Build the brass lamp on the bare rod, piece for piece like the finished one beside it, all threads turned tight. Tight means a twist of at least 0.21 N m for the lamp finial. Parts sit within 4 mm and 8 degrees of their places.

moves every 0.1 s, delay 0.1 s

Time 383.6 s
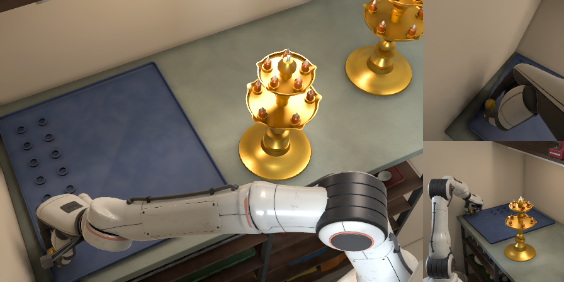C555 R418787378476596484440498580012t521542677i522590678m509562603r486557591l470556582e554692351

Rt502518495i502483495m500500495r500500496l501501496
Rr500500496
Rm500500496r500500496l501501497
Rm500500496r499501496l500501497
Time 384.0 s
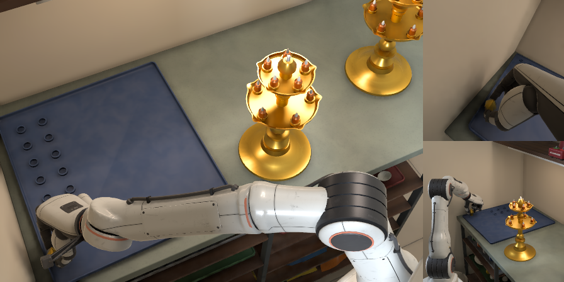C555 R418787378476596484440498580012t521543676i522590678m509562597r486557586l470557578e554692351

hold
Rm500500496r500501496l500501497
Rm500500496l500501497
hold
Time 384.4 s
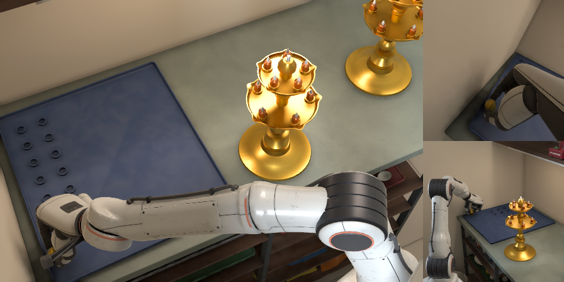C555 R418787378476596484440498580012t521543676i522590678m509562592r486558582l469559574e554692351

R501498500m500501497r499502498
hold
hold
R501497500m500501499r500502499
R501494500e500496500
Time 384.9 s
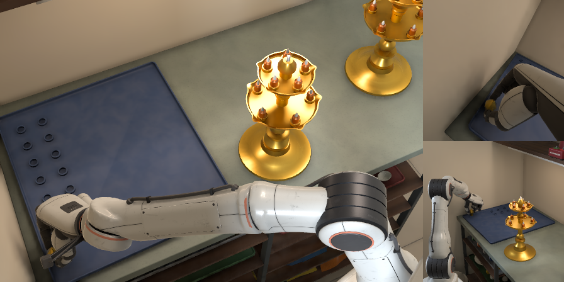C555 R418787378476596484440498580012t521543676i522590678m509563589r486560580l469559573e555692351

R501489500e500490500
R501484500e500485500
R502480500e500482500
R501476500e501480500
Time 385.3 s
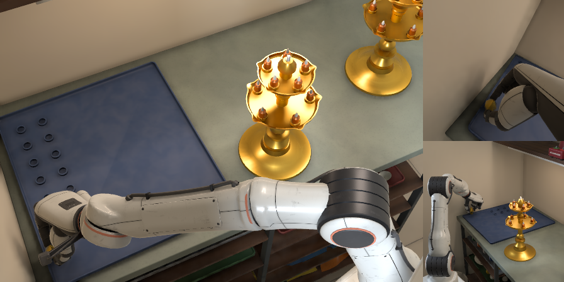C555 R418781378476596484440498580013t521543676i522590678m509564589r486561580l469559573e555686351

R501473500e501479500
R501474500e501479500
R501477500e500479500
R501479500e499480500
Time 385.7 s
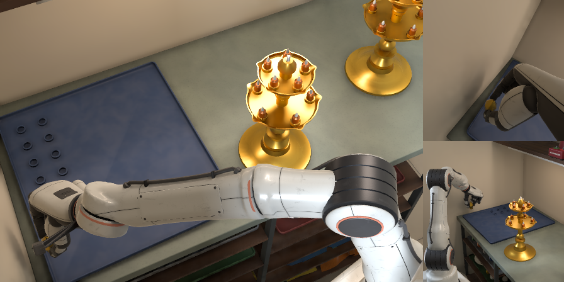C555 R418770378476596484439498580013t521543676i522590678m509564589r486561580l469559573e555677351

R501478500e500480500
R502477500e500480500
R502479500e500480500
R501481500e499480500
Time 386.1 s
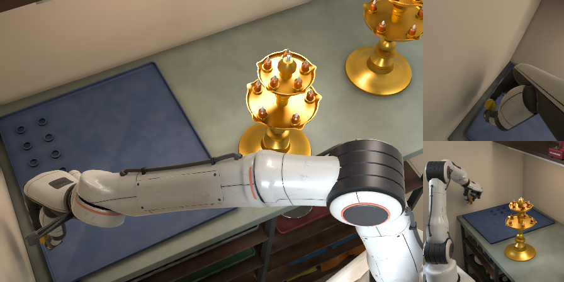C555 R418761378476596484440498580013t521543676i522590678m509564589r486561580l469559573e555668351

R501479500e499479500
R501477500e500479500
R501476500e500479500
R501479500e500480500
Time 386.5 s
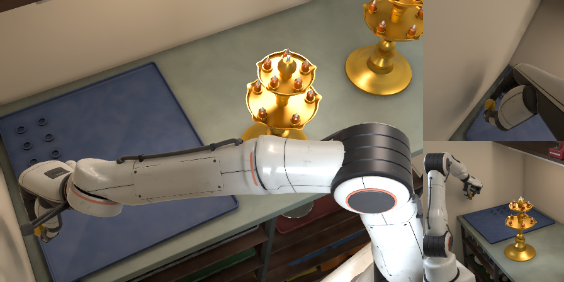C555 R418753378476596484439498580013t521543676i522590678m509564589r486561580l469559573e555659351

R502479500e500480500
R502479500e500480500
R501477500e500480500
R501479500e499481500
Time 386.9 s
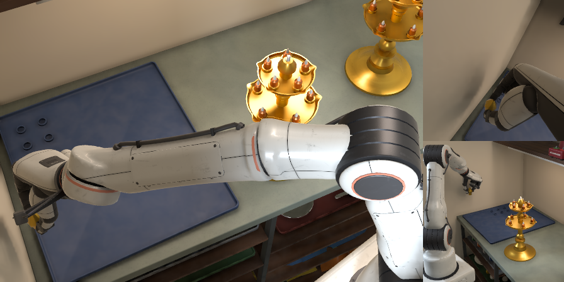C555 R418744378476596484440498580013t521543676i522590678m509564589r486561580l469559573e555650351

R501480500e499481500
R502480500e499481500
R502479500e500480500
R501478500e500480500
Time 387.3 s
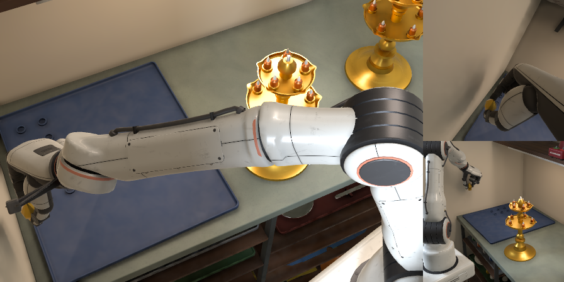C555 R418735378476596484440498580013t521543676i522590678m509564589r486561580l469559573e555641351

R501479500e499480500
R501482500e499480500
R502487500e498482500
R501491500e498489500
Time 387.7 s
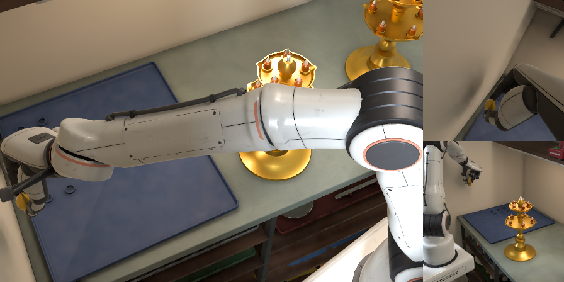C555 R418728378476596484440498580013t521543676i522590678m509564589r486561580l469559573e555633351

hold
hold
hold
R502497500
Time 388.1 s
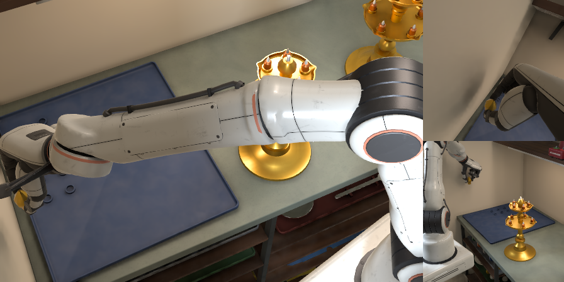C555 R418727378476596484440498580013t521543676i522590678m509564589r486561580l469559573e554632351

hold
R504497501
R511495505
R521491510
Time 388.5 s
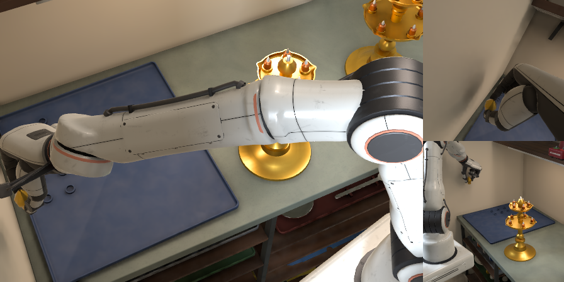C555 R419726378476596484439498580013t521543676i522590678m509564589r486561580l469559573e556631351

R531487516
R539485521
R542484523499499500500
R545483524
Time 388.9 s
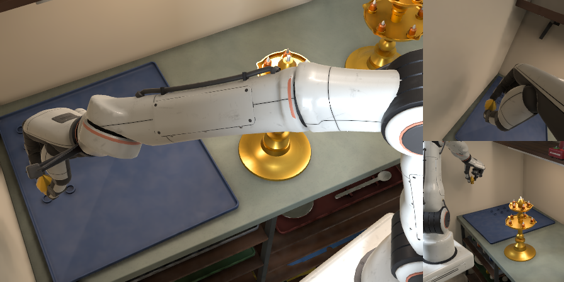C555 R435720387475595484439498579013t521543676i522590678m509564589r486561580l469559573e571627351

R544483524
R545483524500499499500
R544484523
R544484524
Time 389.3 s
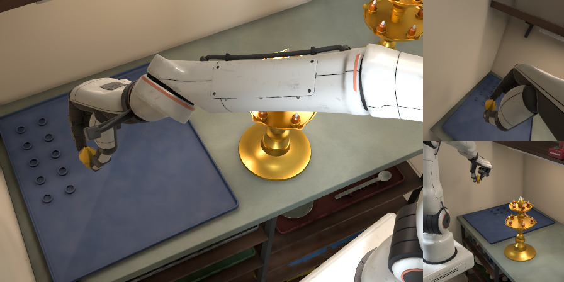C555 R452714396475595483438498579013t521543676i522590678m509564589r486561580l469559573e587625348

R544484524501499499500
R545484525
R545485525500499499500
R545486524
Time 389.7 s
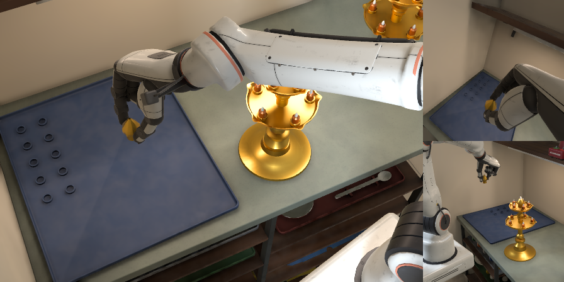C555 R471708407475595483437497578013t521543676i522590678m509564589r486561580l469559573e599625340

R545487525
R546489525
R545491525500499499500
R546492526
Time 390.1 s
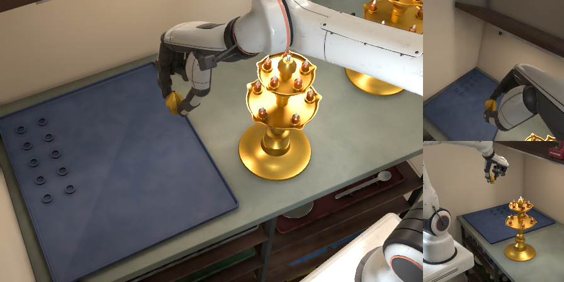C555 R493702419475595483437497577013t521543676i522590678m509564589r486561580l469559573e603627332

R546493526500499498500
R546494525500499498500
R545496525
R546497526500499499500
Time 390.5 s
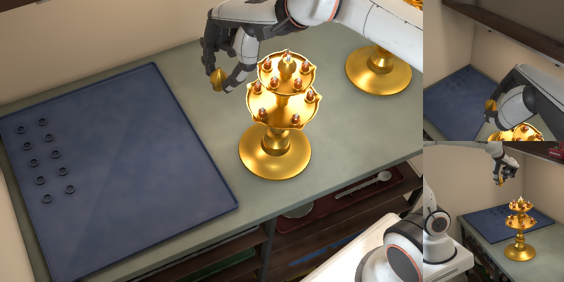C555 R511700428475595483436497577013t521543676i522590678m509564589r486561580l469559573e599627326

R546498526
R547498526499499498500
R546498526499499498500
R546498526
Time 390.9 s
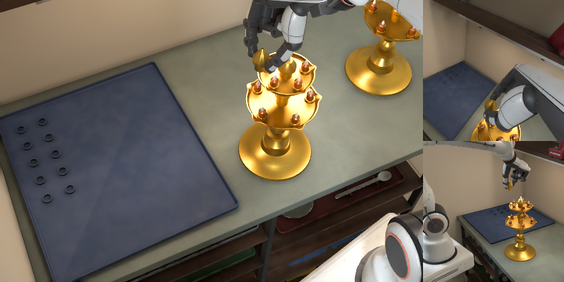C555 R533699441476595482435497576013t521543676i522590678m509564589r486561580l469559573e592626329

R545498526500499499500
R544499524
R538499521499499499500
R529499517
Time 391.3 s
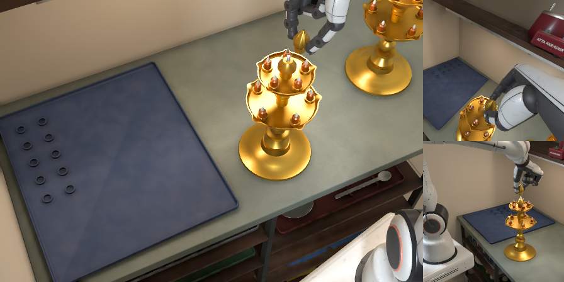C555 R552698451475595482434497575013t521543676i522590678m509564589r486561580l469559573e589625338

R515501510
R502503503
R490504498
R485503495
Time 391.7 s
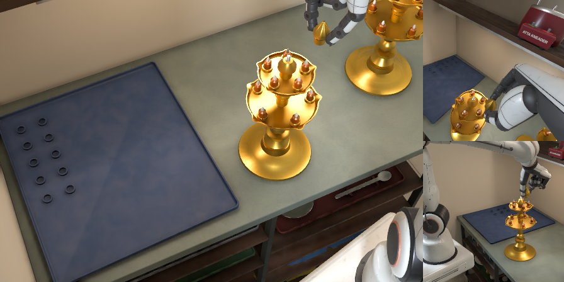C555 R555699453476595481434498575013t521543676i522590678m509564589r486561580l469559573e589625342

R490501496
R497499498
Rt502518495i502484496
hold
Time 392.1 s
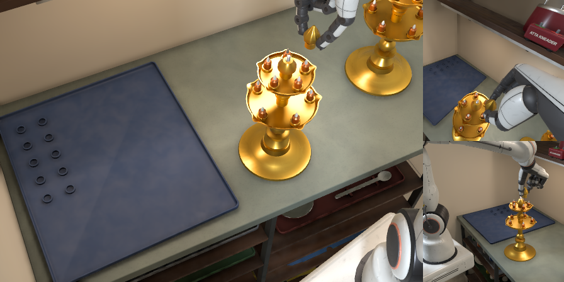C555 R551700452477595481434498575013t521543676i521590678m509564589r486561580l469559573e589625340

hold
hold
R500500499
hold
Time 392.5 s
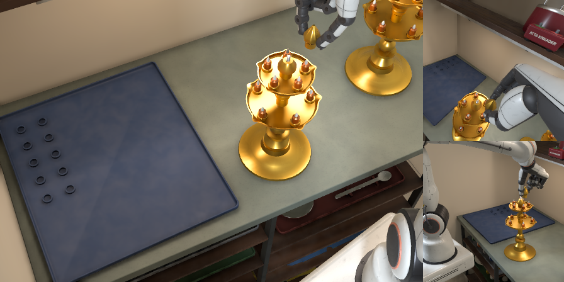C555 R551700452476595481434498575013t521543676i521590678m509564589r486561580l469559573e589625340

R500500500
hold
hold
R498499499
R490500496
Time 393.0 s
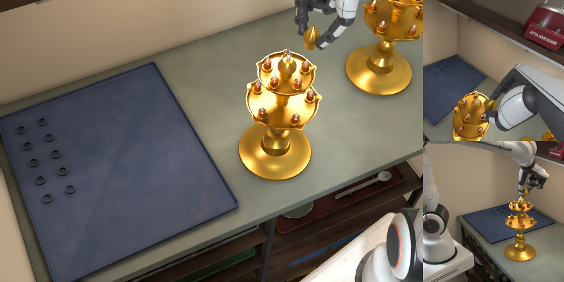C555 R551700452476595481434498575013t521543676i521590678m509564589r486561580l469559573e589625340

R482500492
R479500490
R480500491
R488502495
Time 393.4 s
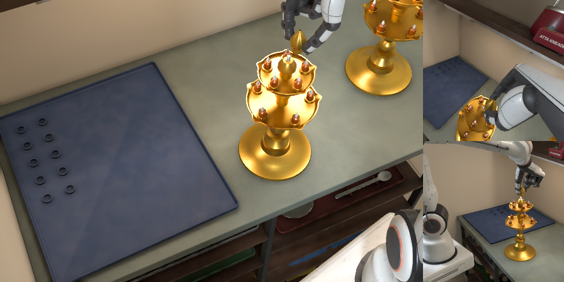C555 R542701448477595481434499575013t521543676i521590678m509564589r486561580l469559573e590625337

R495503498
R499504499
R500504499
hold
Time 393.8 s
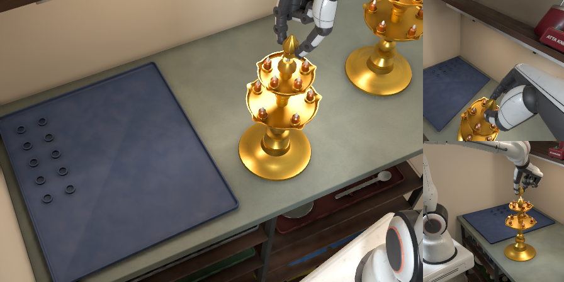C555 R541703448477595481434498575013t521543676i521590678m509564589r486561580l469559573e590625337

R501501500
R501501501
hold
R499500501
